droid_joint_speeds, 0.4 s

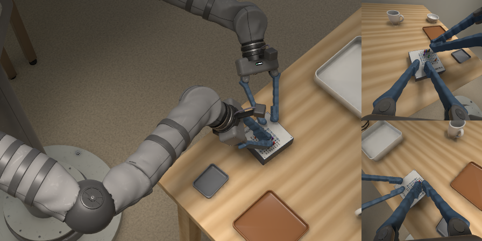R joints 72 28 -90 85 -160 69 47, 717 -106 75, 64 7 -77, 11 -99 0, 3. L joints 58 8 -52 37 -96 64 -93, 730 -30 53, 24 -81 -54, -96 -28 0, 14. Camera 564 -750 1315, -4 49 -87, 100 4 -2

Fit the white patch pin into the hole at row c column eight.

[-0.02, -0.01, 0.00, -0.02, -0.01, -0.02, 0.01, 1.00, 0.00, 0.00, 0.00, 0.00, 0.00, 0.00, 0.00, 0.89]
